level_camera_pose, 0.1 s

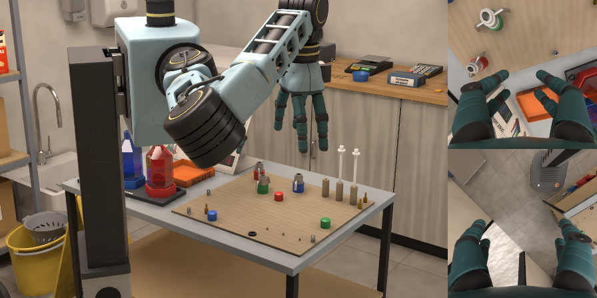R 132 354 1090, 0 100 0, -25 0 97, 112, tips 19 -66 131, 19 66 131, -19 66 131, -19 -66 131. L 6 700 1987, -1 100 0, -85 -1 -52, 42, tips 19 29 131, 19 -29 131, -19 -29 131, -19 29 131. Base. Camera 839, 0 33 94, 100 1 0
R533589522500600500475500597112t500500500i500500500m500500500r500500500 L501675747499600500415499448042t500500500i500500500m500500500r500500500 B500500500

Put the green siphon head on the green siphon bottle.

L515680742500600500402500481042i500499500m500499500
